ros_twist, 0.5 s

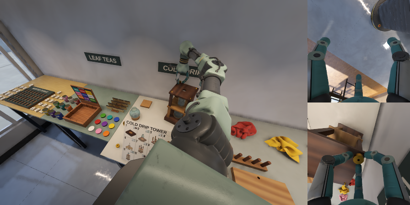R 284 -776 337, 0 0 -100, -12 -99 0, 34, tips 0 -25 147, 21 12 146, -22 12 147. L 95 538 451, 0 0 -100, 0 -100 0, 142, tips 0 82 147, 71 -41 147, -71 -41 147. Base. Head -57 43. Camera 69 -71 773, 40 -61 -69, -84 -55 0

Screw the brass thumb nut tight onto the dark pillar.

right_twist: {linear: {x: 0.000, y: -0.001, z: 0.001}, angular: {x: 0.01, y: -0.01, z: 2.11}}
right_gripper: {position: 0.035}
right_thumb: {thumb_x: 0.000, thumb_y: 0.000, thumb_z: 0.000}
right_index: {index_x: 0.000, index_y: 0.000, index_z: 0.000}
right_middle: {middle_x: 0.000, middle_y: 0.000, middle_z: 0.000}
left_twist: {linear: {x: 0.000, y: 0.000, z: 0.000}, angular: {x: 0.00, y: 0.00, z: 0.00}}
left_gripper: {position: 0.142}
left_thumb: {thumb_x: 0.000, thumb_y: 0.000, thumb_z: 0.000}
left_index: {index_x: 0.000, index_y: 0.000, index_z: 0.000}
left_middle: {middle_x: 0.000, middle_y: 0.000, middle_z: 0.000}
cmd_vel: {linear: {x: 0.000, y: 0.000}, angular: {z: 0.000}}
head: {pan: 0.00, tilt: 0.00}
